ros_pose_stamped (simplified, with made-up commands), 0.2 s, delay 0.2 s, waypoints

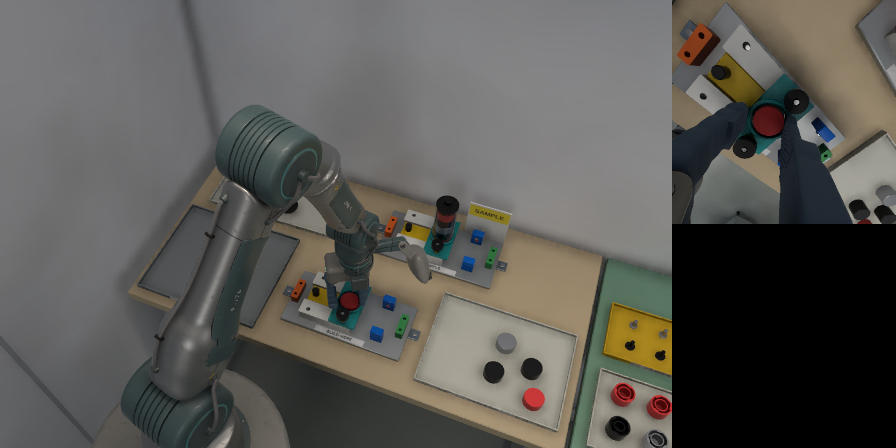R 468 -47 65, 3 -4 -100, 65 -76 5, 45. Base. Camera -148 -421 1261, 50 35 -79, 55 -84 -2
pose: {position: {x: 0.4682, y: -0.0475, z: 0.0649}, orientation: {x: 0.937, y: 0.348, z: 0.009, w: 0.026}}
gripper: {position: 0.0454}
base: {forward: 0.0000, left: 0.0000, turn_left: 0.000}

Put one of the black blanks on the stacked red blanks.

pose: {position: {x: 0.4721, y: -0.0712, z: 0.0935}, orientation: {x: 0.937, y: 0.348, z: 0.009, w: 0.029}}
base: {forward: 0.0010, left: 0.0006, turn_left: 0.000}
